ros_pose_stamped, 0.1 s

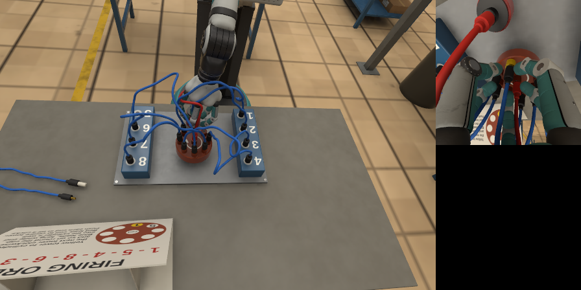R 723 -104 943, 14 -17 -98, 92 38 7, 39, tips 0 -28 147, 26 -9 147, 16 23 147, -16 23 147, -26 -8 146. Base. Camera 1203 -97 1537, -54 9 -84, -2 99 12
pose: {position: {x: 0.7233, y: -0.1042, z: 0.9430}, orientation: {x: 0.558, y: 0.823, z: -0.029, w: 0.107}}
gripper: {position: 0.0394}
thumb: {thumb_x: 0.0000, thumb_y: -0.0277, thumb_z: 0.1466}
index: {index_x: 0.0259, index_y: -0.0090, index_z: 0.1468}
middle: {middle_x: 0.0160, middle_y: 0.0227, middle_z: 0.1469}
ring: {ring_x: -0.0160, ring_y: 0.0225, ring_z: 0.1468}
little: {little_x: -0.0262, little_y: -0.0085, little_z: 0.1465}
base: {forward: 0.0000, left: 0.0000, turn_left: 0.000}

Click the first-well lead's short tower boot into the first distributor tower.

pose: {position: {x: 0.7221, y: -0.1009, z: 0.9484}, orientation: {x: 0.557, y: 0.822, z: -0.031, w: 0.113}}
gripper: {position: 0.0408}
thumb: {thumb_x: 0.0000, thumb_y: -0.0283, thumb_z: 0.1470}
index: {index_x: 0.0263, index_y: -0.0091, index_z: 0.1469}
middle: {middle_x: 0.0163, middle_y: 0.0229, middle_z: 0.1470}
ring: {ring_x: -0.0170, ring_y: 0.0235, ring_z: 0.1459}
little: {little_x: -0.0266, little_y: -0.0080, little_z: 0.1466}
base: {forward: 0.0002, left: 0.0001, turn_left: 0.000}
